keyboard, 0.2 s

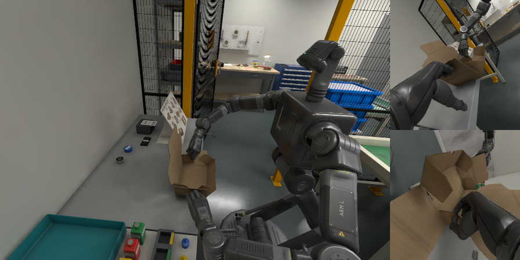R 5 670 831, -47 88 -4, 9 0 -100, 0, tips 18 36 105, 19 50 108, 7 45 63, -10 43 56, -22 42 51. L 50 649 481, -16 79 60, 21 62 -76, 92, tips 15 6 125, 22 -101 126, 4 -100 126, -12 -101 122, -28 -100 104. Base. Camera 1523, 3 49 87, 100 -5 0

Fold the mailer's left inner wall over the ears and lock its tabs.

R> d2 f2 L> d6 r1 w11 k1 q6 z4 thumb 0 11 -5 index 0 -14 -7 middle 0 -10 -5 ring 0 -10 -7 little 0 -9 -7
